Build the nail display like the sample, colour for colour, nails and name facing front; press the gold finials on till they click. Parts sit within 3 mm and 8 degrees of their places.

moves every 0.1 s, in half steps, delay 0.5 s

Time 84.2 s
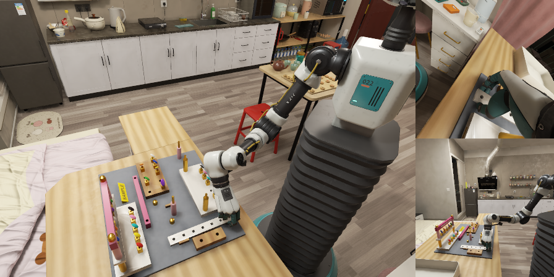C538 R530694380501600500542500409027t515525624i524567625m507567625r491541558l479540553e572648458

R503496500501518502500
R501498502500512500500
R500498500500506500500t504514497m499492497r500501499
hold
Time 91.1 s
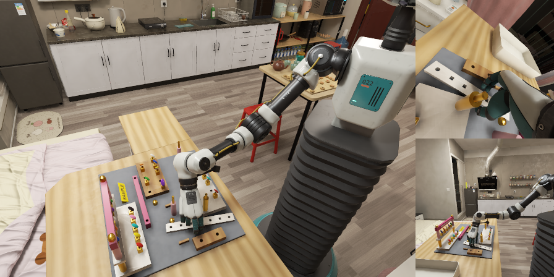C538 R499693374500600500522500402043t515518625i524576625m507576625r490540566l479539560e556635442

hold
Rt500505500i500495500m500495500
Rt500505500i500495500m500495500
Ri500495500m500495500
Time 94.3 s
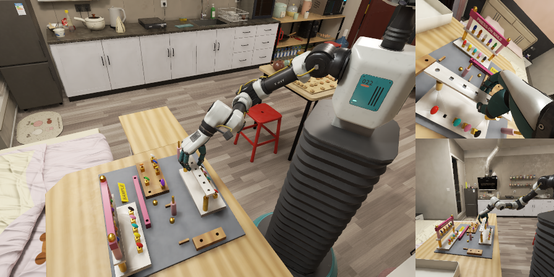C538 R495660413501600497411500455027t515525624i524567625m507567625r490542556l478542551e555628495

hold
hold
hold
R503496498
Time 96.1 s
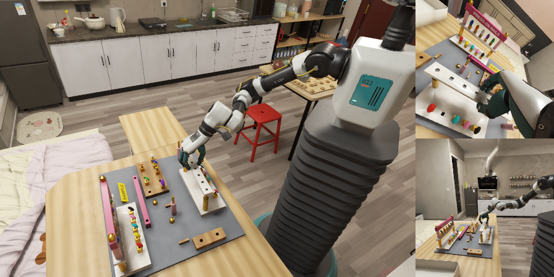C538 R495663416501600496409500459027t515525624i524567625m507567625r490542556l478542551e555626499

R503508498
R503508498
R503508498
R502508499
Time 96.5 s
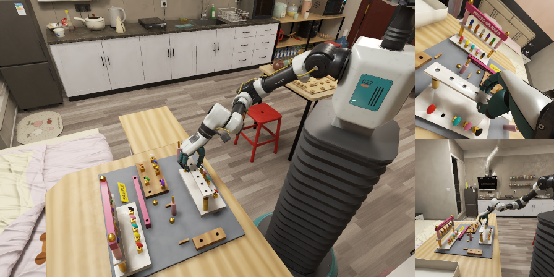C538 R494665415502600495409500459027t515525624i524567625m507567625r490542556l478542551e556627498

R502508499
R500508497
R500510497
R502510499
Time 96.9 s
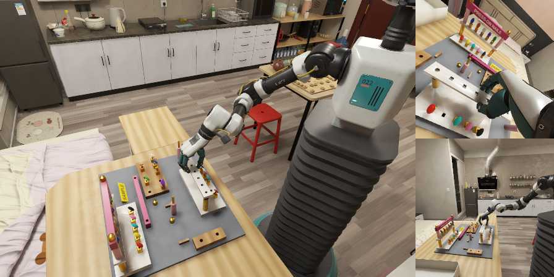C538 R495667415502600495409500459027t515525624i524567625m507568625r490542556l478542551e557629497

R502508499
R502508499
R503506498
R503504498
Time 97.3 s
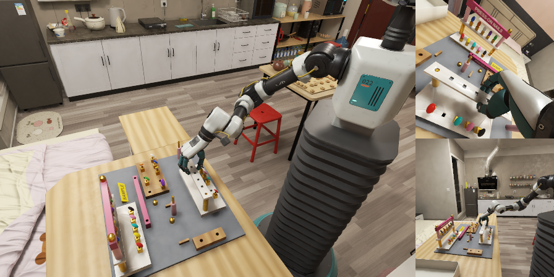C538 R494669415502600495409500459027t515525624i524567625m507568625r490542556l478542551e558631496

hold
R502498499
hold
hold
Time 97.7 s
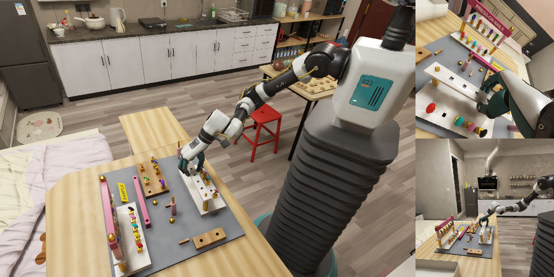C538 R494671415502600495409500459027t515525624i524567625m507567625r490542556l478542551e560633495

hold
hold
hold
Rt502514497i499493498m499494498r500501500
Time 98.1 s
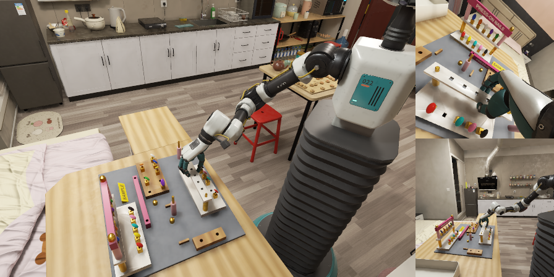C538 R495672415501600495409499459027t515525624i524567625m507567625r490542556l478542551e560633495

R502498499t501507499i500497499m500497499
Rt500499500i500501500m501500500r500499500
Rt500498500i500502500m500502500r500499500
Rt500496500i500504500m500504500
Rt500494500i500507500m500508500r500499502l500499502
Rm500506500r500499504l500499503
Rt500497500l501498506
Rr500499506l500500504
R502488499l500500502
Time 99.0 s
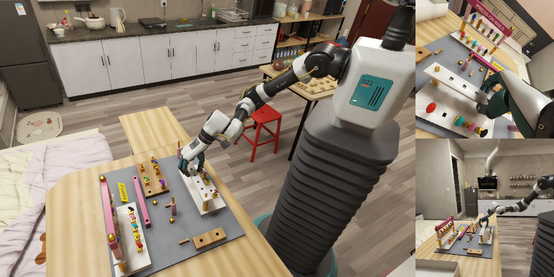C538 R495672415502600495409500459030t515523624i524569625m507569625r490542556l478542551e560633495

R502476499r500500504l500500502
R502468499r500500502
R502468499r500500502
R503474498l500500501
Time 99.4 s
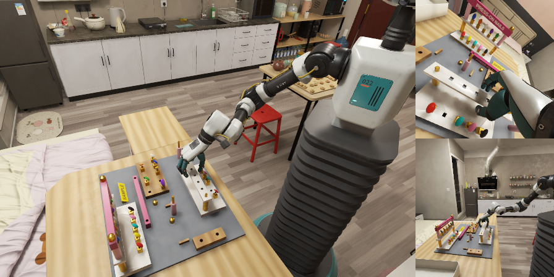C538 R495672415502600495409500459043t515518624i524575625m507576625r490541560l478540554e560633495

Rl500500501
hold
hold
Rl501499501
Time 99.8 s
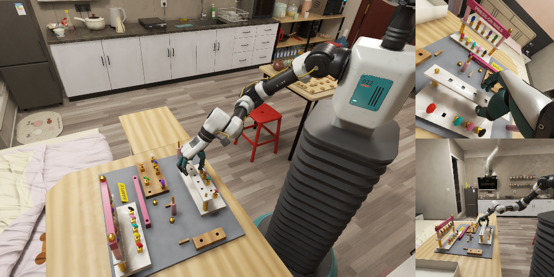C538 R494668415502600495409500459043t515518624i524576625m507576625r490540565l478540557e558630497

Rt500496501i499505502m499495498
Rt500487502i497516502m498482487
Rt500477500i495524500m499471468
Rt500476498i494523497m500475460
Rt500483497i494513496m501488469
Rm501497482
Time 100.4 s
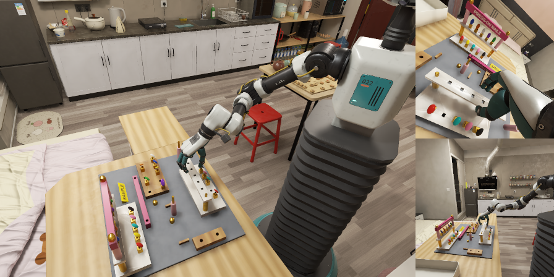C538 R495666415502600495409500459043t515518624i524576625m507576625r490540566l478539559e556628498

Ri498502499m501499492
Rm500500495
Rm500500498
R499498498t500512501i500488502
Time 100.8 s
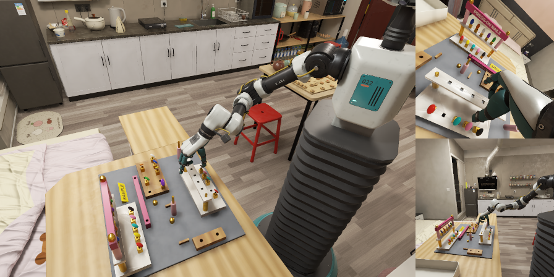C538 R495666415502600495409500459063t515496625i519600626m505547594r490540566l479539560e556628498

R488496497499500498500t500517502i500482502
R476496496t500515501i500484501
R467496493497500500500t500512500i500488500
R460498491496500498500t500511500i500488500
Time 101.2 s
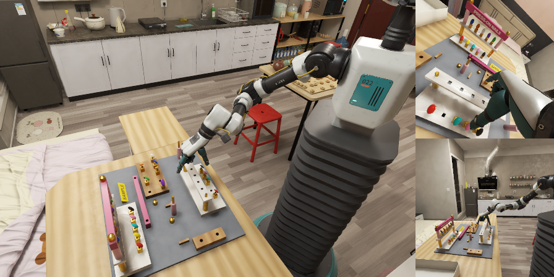C538 R495666415502600495409500459072t515488623i515606623m506544575r490540566l479539560e556628498

R460498491t500512500i500488500
R458496492496500498500t500511500i500488500
R458496492t500509500i500489500
R458498492496500498500t500509500i500495500
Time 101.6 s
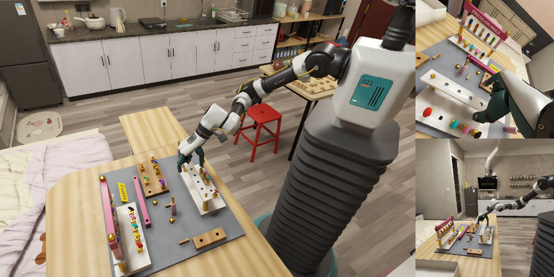C538 R491665415503600495409500459047t515504625i515588625m506544574r490540566l479539560e555628497

R461502493t500499500
R459506494496500498500t501504499i501493499m500500499r500500499l500500499
R459516494t500504500i500498500m499500500r499500500l500501500
R457526494497500500500t500506499i500496499m500500499r500500499
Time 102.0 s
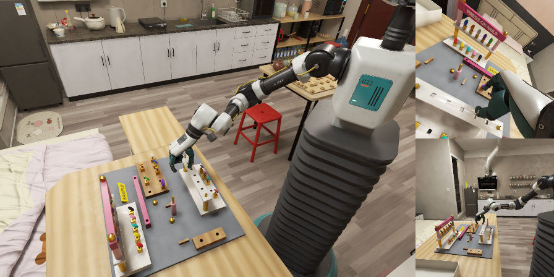C538 R483666414504600492409500459026t515518625i515573626m506544574r490540566l479539560e553628493

R461534493494500499500t500502500i499502500m500500501r500500501l500500501
R462534494
R473526496497500500500
R485514497
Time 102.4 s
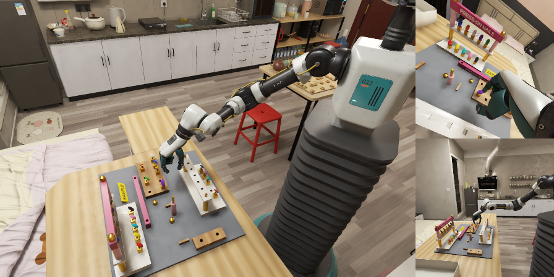C538 R474667413506599489409501459017t515523624i516566625m506544574r490540566l479539559e550628486

R496504498
hold
R503496500
hold
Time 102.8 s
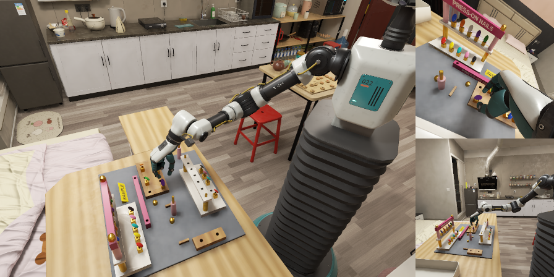C538 R467673412507599487409501459014t515526624i515567625m506543574r490540566l479539560e550631478

hold
hold
hold
R504496502
hold
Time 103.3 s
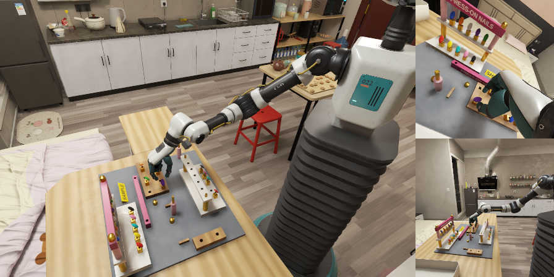C538 R464676411507599486409501459014t515526624i515567625m506543575r490540567l479539560e549631475

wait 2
R501506502500498500500
R501520502
R503538500
R502550499
R503546498
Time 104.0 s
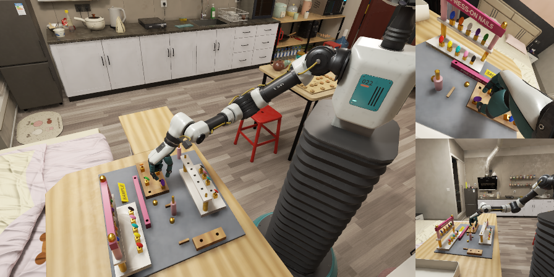C538 R465676411507599486409500459014t515526624i515567625m506543575r490540567l479539560e550631476

R502532499t500504500i500496500
R503514500
R504504502t500504500i500496500
R503498500t500504500i500496500
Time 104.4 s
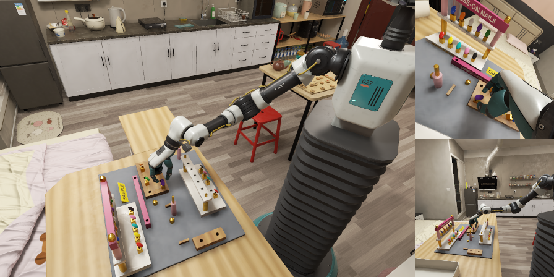C538 R465681412507599486409501458014t515526624i515567625m506543575r490540567l479539560e550632474

Ri500496500
Rt500504500i501496500
Rt500504500i501495500
Rt500504499i501496499m500500499r500500499l500500499
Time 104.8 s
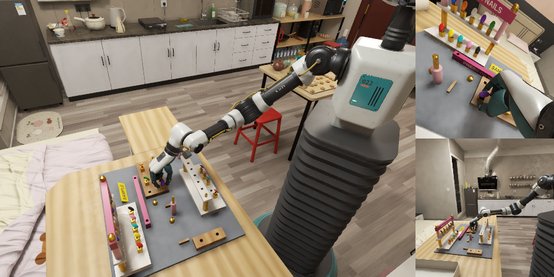C538 R464687412507599486409501458009t515529624i515564625m506543575r490540567l479539560e552634471

Rt501509497i501491497m500500497r500500497l500500497
Rt501514495i502487495l501500497
R503490500m500500497r500500497
R503476500t501514495i502486495m500500497r500500497l501501497
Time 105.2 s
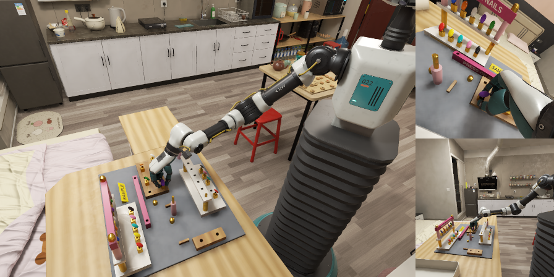C538 R464688412507599486409501458005t515532625i516561626m506543575r490540567l479539560e552634471

R503452500t501514496m500500497r500500497
R503424500m500500497r500500497l500500498
R506402501500494500500m500500497r500500497l500500498
R510396503500486500500
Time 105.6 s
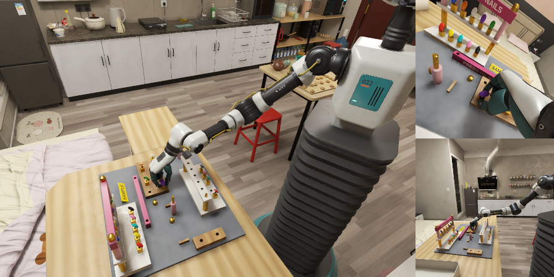C538 R464688412507599486409501458003t515534624i516560625m506544572r490540564l479539557e552634471

R518406506500472500500m500500497r500501498l500501498
R529428508500456500500
R539452510500436500500t502514495m500500497r500501498l500501498
R548476513499422498500
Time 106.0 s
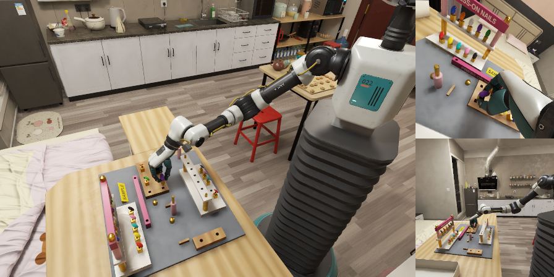C538 R464677412507599486409500458003t515534624i516559625m506544568r490540560l479540554e550632474

R554490513499414498500
R557496514499412498500m500501499r499502499l500501500
R557496514500410500500
R556496512499410498500
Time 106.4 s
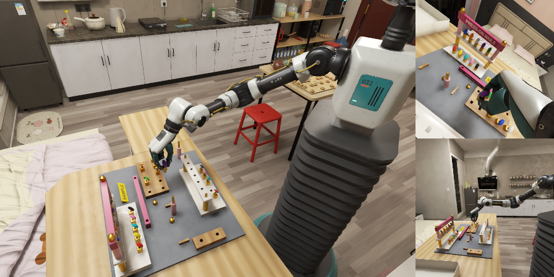C538 R467662413509599488418500443003t515534624i516559625m506544566r490540558l479541552e545623485

R554496510499412498500
R552498510499418498500
R544498511499432498500
R535500508499448498500
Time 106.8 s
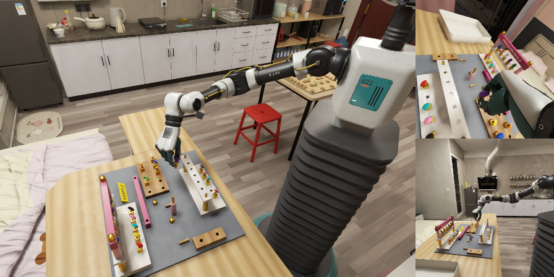C538 R479660416514599496467501406003t515534624i516560625m506545563r490542556l478542551e540612492

R524504504500468500500
R512512503500484500500
R506512501
R503506500
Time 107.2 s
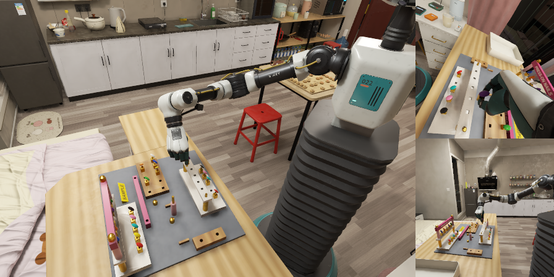C538 R489659418514599504524501403003t515534624i516560625m506545563r490542556l478542551e539613486

hold
hold
hold
hold
